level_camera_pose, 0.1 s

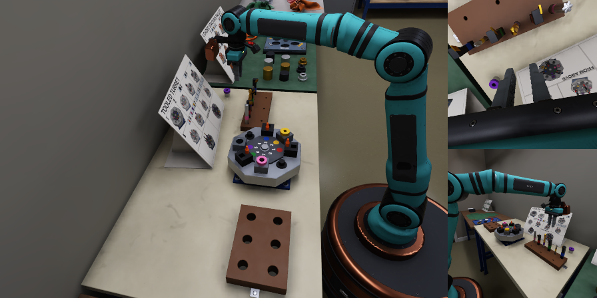R 17 576 1037, 0 100 0, -36 0 -93, 22. Camera 1573, -5 69 72, 100 7 0
R504644509500600500464500407022

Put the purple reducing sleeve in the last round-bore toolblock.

R505644509499600501464500407052
